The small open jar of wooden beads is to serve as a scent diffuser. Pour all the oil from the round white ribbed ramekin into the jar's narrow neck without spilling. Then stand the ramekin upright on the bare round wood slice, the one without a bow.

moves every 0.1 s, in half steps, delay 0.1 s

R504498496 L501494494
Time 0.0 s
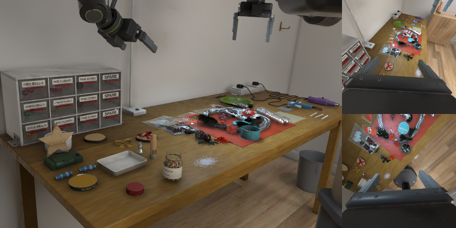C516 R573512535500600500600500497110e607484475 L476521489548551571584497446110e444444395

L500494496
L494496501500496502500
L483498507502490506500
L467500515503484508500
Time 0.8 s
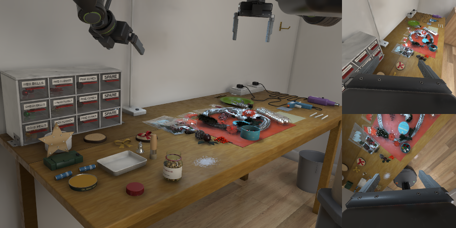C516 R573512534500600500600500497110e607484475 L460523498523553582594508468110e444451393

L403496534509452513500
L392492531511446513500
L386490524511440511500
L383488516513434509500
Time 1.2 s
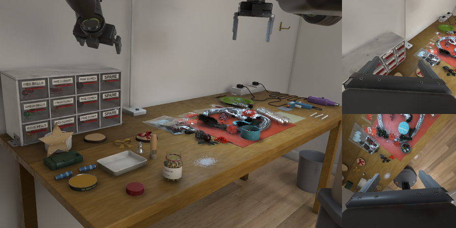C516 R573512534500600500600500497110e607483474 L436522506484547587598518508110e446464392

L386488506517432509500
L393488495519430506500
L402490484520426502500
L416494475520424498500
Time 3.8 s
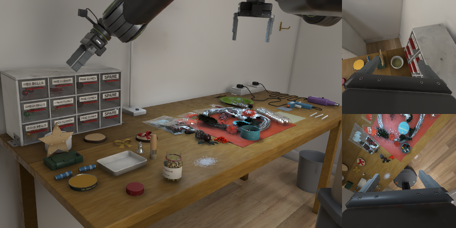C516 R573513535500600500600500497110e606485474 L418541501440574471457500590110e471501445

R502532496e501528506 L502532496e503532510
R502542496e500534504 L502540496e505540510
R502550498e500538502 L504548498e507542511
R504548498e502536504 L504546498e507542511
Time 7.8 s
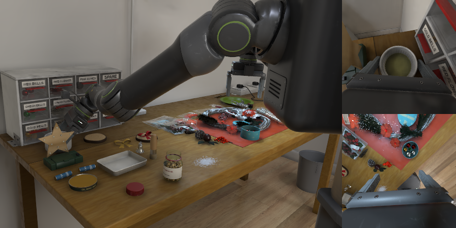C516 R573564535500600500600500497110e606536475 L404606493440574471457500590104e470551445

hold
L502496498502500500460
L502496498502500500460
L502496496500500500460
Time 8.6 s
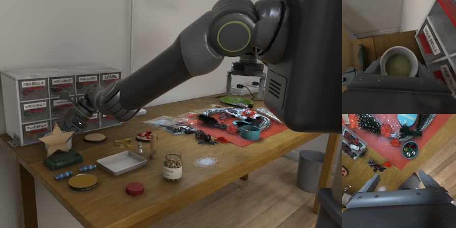C516 R573564534500600500600500497110e606536475 L404606493440574471456500590089e470551445

L504496498500500500490
hold
hold
hold
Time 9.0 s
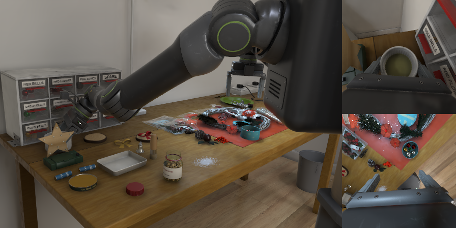C516 R573564534500600500600500497110e606536475 L404606493440574471457500590089e470551445

hold
hold
hold
hold
L506494496
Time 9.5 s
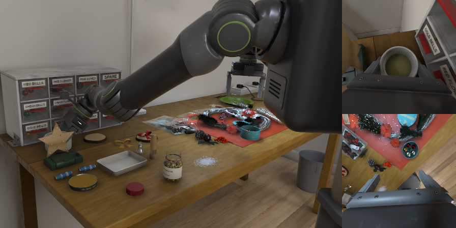C516 R573564534500600500600500497110e606536475 L404606493440574471457500590089e470551445

hold
hold
hold
R502496496 L502492498
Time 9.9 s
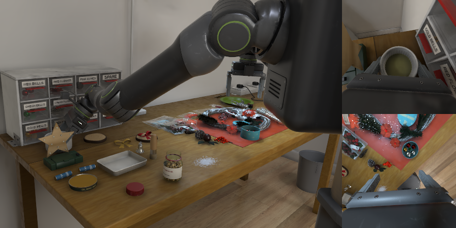C516 R573564535500600500600500497110e606536475 L404606493440574471457501590089e470551444

R502490496e500486504 L504486498e503490508
R502478496e500474504 L504474496e505478508
R504466496e500460504 L502462496e505464510
R504456496e500452504 L502450498e503456510
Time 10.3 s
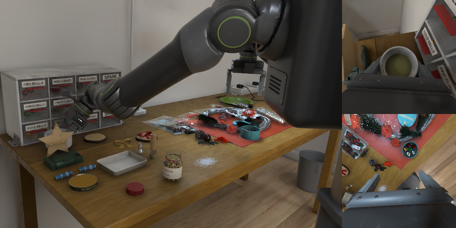C516 R573560534500600500600500497110e606532475 L404602493440574471457501590089e469547444

R504446498e501448508 L504442498e501454506
R504450498e501448506 L504448498e501458506
R502458498e500452504 L502456496e505460510
R502460498e500454504 L502458498e505460510
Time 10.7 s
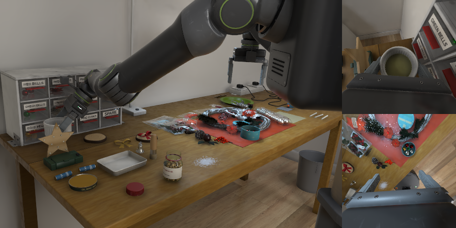C516 R573550534500600500600500497110e606522475 L404591493440574471457500590089e469538443

R502462496e500456504 L504458498e505460510
R504462496e500456502 L504456498e505460510
R504462496e500456502 L504460496e505460512
R504458498e500452504 L502456496e505458510
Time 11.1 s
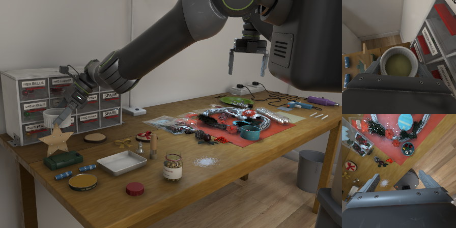C516 R573541534500600500600500497110e606514475 L404583493440574471457500590089e469529443

R502458498e500452504 L502456498e505458512
R502460496e500454504 L504456498e505458512
R504460496e500454504 L504456498e505458510
R504460496e500454504 L504456496e505458510
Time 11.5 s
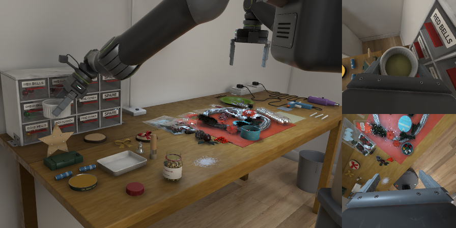C516 R573532535500600500600500497110e606505475 L404574493440574471457500590089e469520443

R504464496e500454504 L504460496e507460511
R504472496e500460502 L504470498e509462515
Re500474502 L502484498e509478515
R502496498
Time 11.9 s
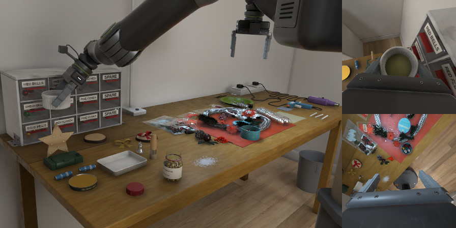C516 R573527534500600500600500497110e606499474 L404568493440574471457500590089e470513444

hold
hold
hold
L509494493
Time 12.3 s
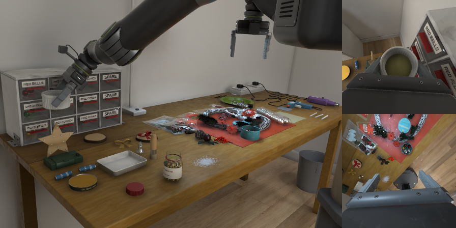C516 R573527535500600500600500497110e606499475 L404568493440574471457501590089e470513444

L515494491502502500500
L525496488502506500500
L535496481500508500500
L548498476500512498500
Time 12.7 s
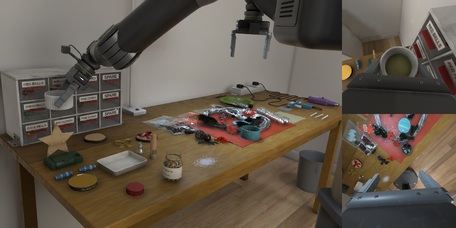C516 R573527535500600500600500497110e606499475 L409568491439575474460500592089e468516437

L560500473502516496500
L572502468501522494500
L581502463501526492500
R504498496 L585502461503530492500
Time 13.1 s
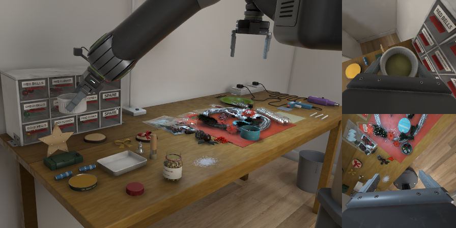C516 R573527535500600500600500497110e606499475 L424569485439578485476500597089e467521420

L585502461503534492500
L581504465503534490500
L580504467503534490500
L578504469501534492500
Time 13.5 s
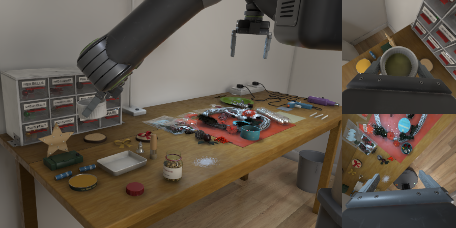C516 R573527534500600500600500497110e606499475 L442570477442582502502498600089e467522402

L576504470501536492500
L572502470503536490500
L572502470503534490500
L572502472503534492500
